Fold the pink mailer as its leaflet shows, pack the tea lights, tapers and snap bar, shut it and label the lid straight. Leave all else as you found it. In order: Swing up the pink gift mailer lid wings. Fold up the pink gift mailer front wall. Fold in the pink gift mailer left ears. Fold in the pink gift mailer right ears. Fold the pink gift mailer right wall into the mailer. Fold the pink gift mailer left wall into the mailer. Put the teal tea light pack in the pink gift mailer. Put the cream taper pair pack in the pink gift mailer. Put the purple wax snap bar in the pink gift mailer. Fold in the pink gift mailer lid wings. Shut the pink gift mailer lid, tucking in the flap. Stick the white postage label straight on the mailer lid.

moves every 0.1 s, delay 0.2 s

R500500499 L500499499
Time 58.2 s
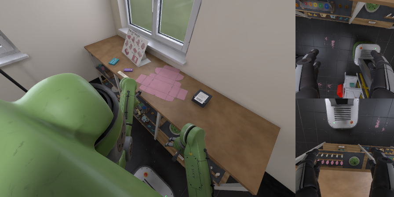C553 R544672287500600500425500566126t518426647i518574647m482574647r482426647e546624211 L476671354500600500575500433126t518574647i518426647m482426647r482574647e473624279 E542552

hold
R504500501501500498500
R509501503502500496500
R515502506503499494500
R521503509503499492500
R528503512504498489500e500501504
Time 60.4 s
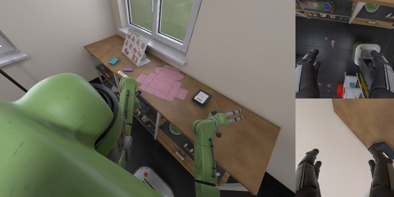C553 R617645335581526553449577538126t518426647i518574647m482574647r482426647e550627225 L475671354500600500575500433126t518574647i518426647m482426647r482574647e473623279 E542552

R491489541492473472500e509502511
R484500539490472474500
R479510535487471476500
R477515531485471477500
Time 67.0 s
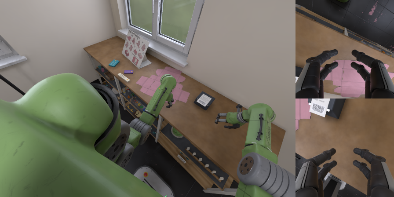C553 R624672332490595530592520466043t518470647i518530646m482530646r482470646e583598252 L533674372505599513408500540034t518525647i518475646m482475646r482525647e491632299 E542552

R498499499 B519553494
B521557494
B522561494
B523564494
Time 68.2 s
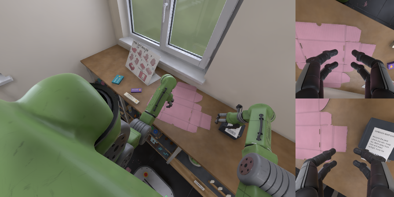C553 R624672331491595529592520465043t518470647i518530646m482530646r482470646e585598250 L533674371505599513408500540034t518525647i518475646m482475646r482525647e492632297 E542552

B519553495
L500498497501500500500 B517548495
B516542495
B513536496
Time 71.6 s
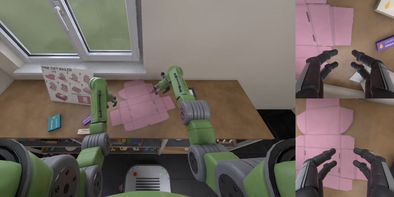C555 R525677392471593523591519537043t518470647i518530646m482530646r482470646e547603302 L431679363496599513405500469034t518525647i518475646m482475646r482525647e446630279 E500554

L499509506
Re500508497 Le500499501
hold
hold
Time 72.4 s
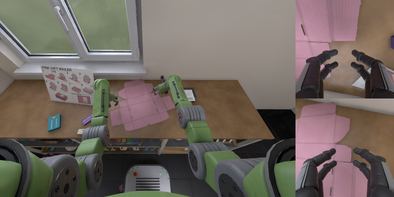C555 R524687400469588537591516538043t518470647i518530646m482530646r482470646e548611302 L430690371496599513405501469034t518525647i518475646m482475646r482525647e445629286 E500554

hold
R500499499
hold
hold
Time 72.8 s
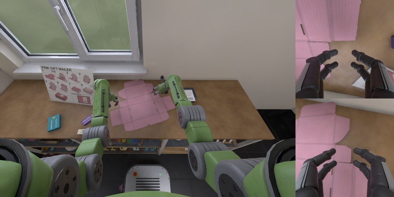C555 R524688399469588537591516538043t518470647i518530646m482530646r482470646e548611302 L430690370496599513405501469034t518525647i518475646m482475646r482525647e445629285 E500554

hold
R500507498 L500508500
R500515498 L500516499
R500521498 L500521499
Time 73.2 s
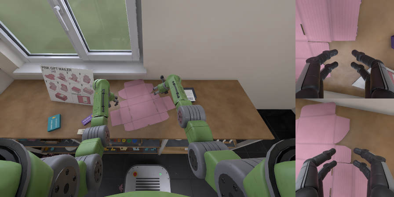C555 R524688400469588537591516538043t518470647i518530646m482530646r482470646e548611302 L430690370496599513405501469034t518525647i518475646m482475646r482525647e445629285 E500554

R501519500 L500519499
R501513499 L501515499
R501506499 L501510499
R500502498 L501508499
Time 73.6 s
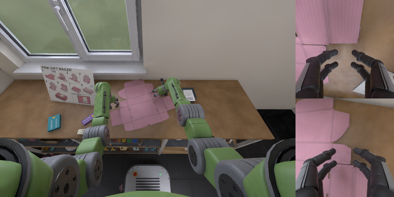C555 R524695400469588536591516538043t518470647i518530646m482530646r482470646e548612305 L429698370497599513405501469034t518525647i518475646m482475646r482525647e445630286 E500554

R500501498 L500508498
L500508498
R500501500 Li500500501
L500508498500500500500t500501501
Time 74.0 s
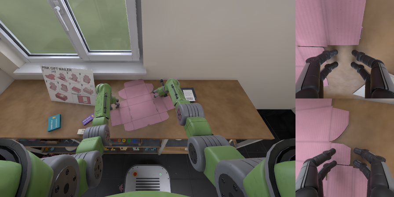C555 R524697400469588537591516538043t518470647i518530646m482530646r482470646e547612306 L429700371496599513405500469033t519525646i518475646m482475646r482525647e444630287 E500554

hold
R499500498 L500508497
R496501493 L502505493
R494502487 L503503489
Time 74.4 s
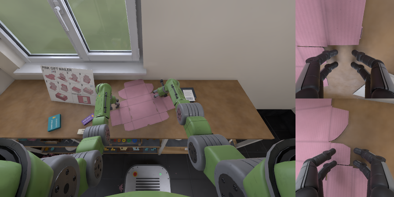C555 R524698400469588537591516538043t518470647i518530646m482530646r482470646e547612307 L429700372496599513405500469033t519525646i518475646m482475646r482525647e444630288 E500554

R498502481500502500500 L505503487500502500500t500501501
R505502476500504500500 L506503488500504500500i500499501
R509502474500505501500 L508503489500506500500
R510502476500505501500 L508503491500506500500i500498501
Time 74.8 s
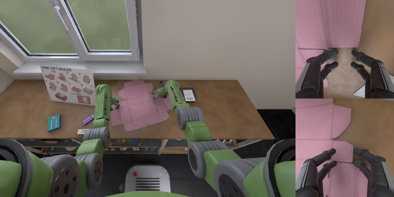C555 R523698396470588538591516537043t518470647i518530646m482530646r482470646e547615300 L430700369496599513405500470032t518524647i518476646m482475646r482525647e445631284 E500554

R510502477499505500500m500501501 L508503492500505500500t500501500
R510502477499505500500 L507503492500505499500
R509502477499505501500m500502501 L507503492500505499500i500497501
R509502476499505501500e502503487 L507503491500505500500e502507493
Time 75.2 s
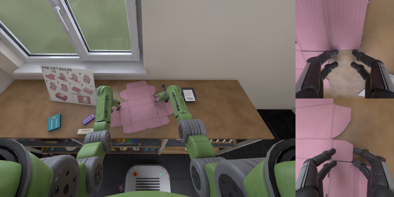C555 R527698387472587540594516531043t518470647i518530646m482529646r482470646e548620289 L433700366497599514403500478034t518526647i518476647m482475646r482525647e446633282 E500554

R510502476500505500500 L508503491500505500500t501499500e502507493
R510503476500505500500m500503501 L508503492500505500500e502505494
R509502476500505500500 L508503492500505500500t501498500i500496501e502503495
R509502477499505500500 L508503492499505500500e502503495
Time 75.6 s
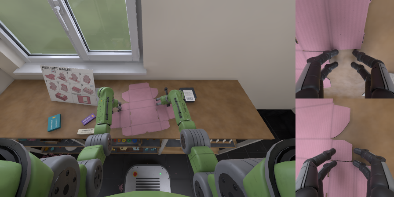C555 R531698378475587541596516524043t518470647i518530646m482529647r482470646e549622278 L436700364498599514401500485034t518526647i518476647m482475646r482525647e447635278 E500554

R509503476499505500500m500503501e502514474 L508503492499505500500e501501498
R509503476499505501500 L507503493500504500500i500496501e502503494
R509503476500505501500 L507503492500504500500i500495501
R508503476500505500500 L508503492500505500500
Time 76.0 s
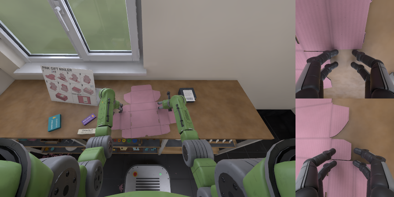C555 R534698370478588543597516517043t518470647i518530646m482529647r482470646e550625268 L439701362499599514400500492033t519525647i518476647m482475646r482525647e448636277 E500554

R508503476499505500500m500504500 L508503492500505499500t500499499
R508503478499505500500 L508503493500504499500
R506503485
R503500494499501501500m500505501 L504501495t499500500
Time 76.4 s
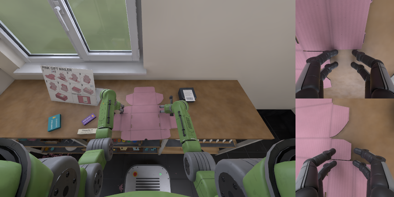C555 R537698361481587545598516511043t518470647i518530646m482529647r482470646e551627257 L441700360500599514400500498034t519525647i518475646m482475646r482525647e449637274 E500554

R505489505498501503500 L510491489499501500500
R509478513496503507500 L520481480498501500500
R509478521491506513500m500501500 L529483468497500501500i500499500
R508487524487508519500m500497500 L535492458497500501500t500501500i500502499
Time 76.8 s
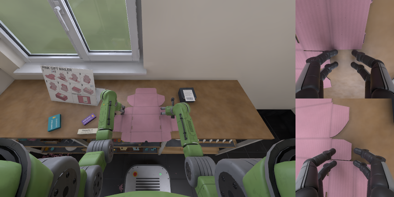C555 R539697358481588544598517507043t518470647i518530646m482532647r482470646e551626255 L444699357501599513400501500035t518524646i518473647m482475646r482525647e450637272 E500554

R507493526485509522500 L538498454496500500500i500503499
R506495526484509523500 L538499454496500499500
R505496526485509523500 L537499454496500499500
R505496524486509521500 L537499453496500499500
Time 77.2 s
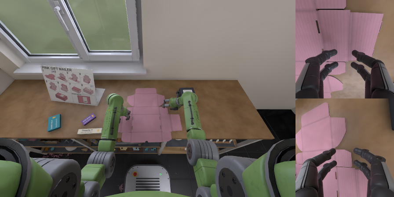C555 R542691367464587533591540493043t518470647i518530646m482531647r482470646e555621272 L457695342500600510400500500036t518525646i518473647m482475646r482525647e453639259 E500554

R504496515491506513500 L537499454495500499500
R502496505497502505500e506498513 L537499453495500500500
L537499453496500500500
R499498498 L534499455496500499500
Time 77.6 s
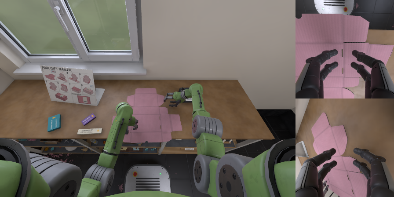C555 R543689376443579522575561473043t518470647i518530646m482530647r482470646e562614291 L472695323500600505400500500035t518525646i518474646m482475646r482525647e453639245 E500554

L522499471
L509500489
hold
hold
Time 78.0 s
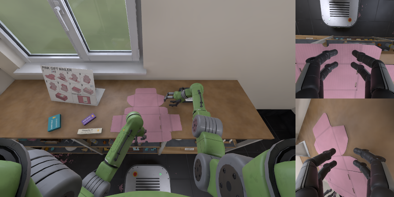C555 R543689377442579522574561473043t518470647i518530646m482530647r482470646e562615292 L485694307500600501400500500035t518525646i518474646m482475646r482525647e450637239 E500554

R492511505500499500500 L498506499500499500500
R486519509500498500500 L498512498500498500500
R489515508 L498516499500498500500
L499516500
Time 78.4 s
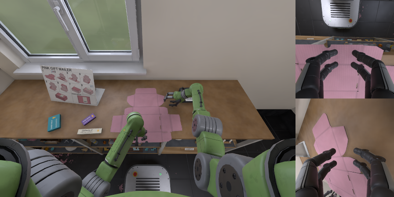C555 R542691377442579521574561474043t518470647i518530646m482530647r482470646e562615293 L485695307500600500400500500035t518525646i518474646m482475646r482525647e450637238 E500554

L499511499
R499499498
hold
Lt501498500i500503500m500503500r500497500
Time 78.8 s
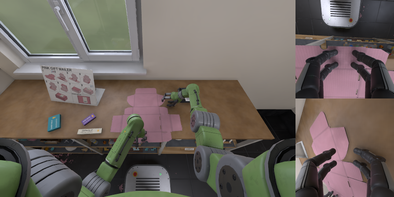C555 R540695379442579520575561475043t518470647i518530646m482530647r482470646e562615297 L485700307500600500400500498034t518525646i518475646m482475646r482525646e450639238 E500554

L499505497500500500500t500494499i500509498m500509498r500491498
L499505496506500500500t500491497i500514496m500514496r500486496
L500505495512500500500t500493498i500511497m500510497r500488497
L501505494516500499500t500497500i500502500m500501500r500497500
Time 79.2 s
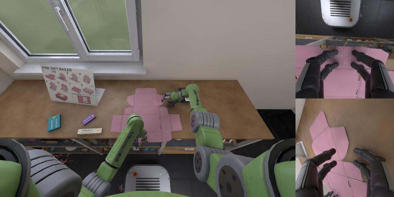C555 R539695380442579520575561475043t518470647i518530646m482530647r482470646e562615297 L485701307500600501400500498031t518523646i518476646m482478646r482524646e450639238 E500554

L500503494516500499500t500501502i500496502m500495502r500504502
L500503496510500499500t500507503i500489503m500488503r500512503
R499499500 Lt501509503m500488503r500513503
R498500501 Lt501510503i500491502m500490502r500511502
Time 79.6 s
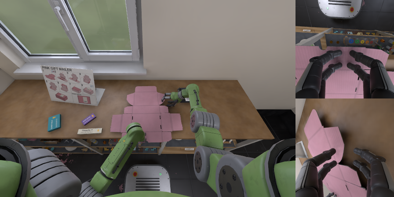C555 R539695380442579520575561475043t518470647i518530646m482530647r482470646e562615297 L485701307500598520400500498018t518519644i518485644m482485644r482514644e444639230 E500554

Lt501510503i500492502m500492502r500509502
Lt500510503i500493502
L499500499t500510503i500493503r500506502
Lt500511502i500494502m500496501
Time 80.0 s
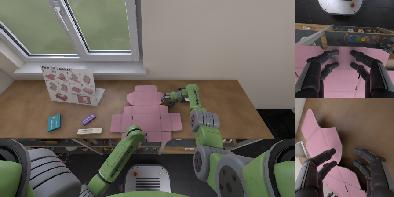C555 R539695380442579520575561475043t518470647i518530646m482530647r482470646e561615298 L485701307500597523400501498028t519521646i518478645m482476646r482524646e442639228 E500554

Li500495501m500499500r500501500
Lm500503499r500497499
Lt500503501r500496499
hold
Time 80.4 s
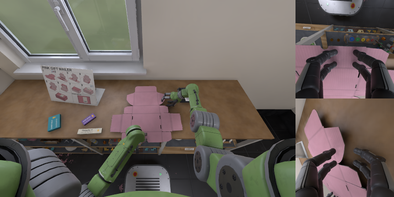C555 R539695380442579520575561475043t518470647i518530646m482530647r482470646e561615297 L486700307500597523400501498038t519529647i518474647m482471647r482529648e442639228 E500554

R492499502 L499504499t499501501i500497501
R481499507e492505504 L499508498501500500500i500498501e500500499
R472499511e489504508 L499509498t499500500e498500498
R470500512 L498508498501501500500t499499500i500499501r500499500
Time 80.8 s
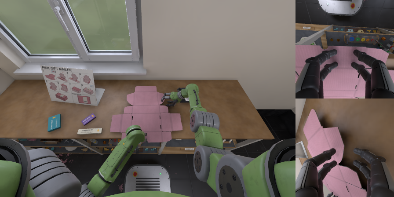C555 R538695380442579520575561475043t518470647i518530646m482530647r482470646e561615298 L485700307500597523400501498040t519529647i518473647m482474646r482526647e442639228 E500554

R478500509 L498506500495501500500t500498500
R490500504 L499503501489501500500t500498500
L499501502485500500500t500497500i500501501m500501501
L500498502484500500500
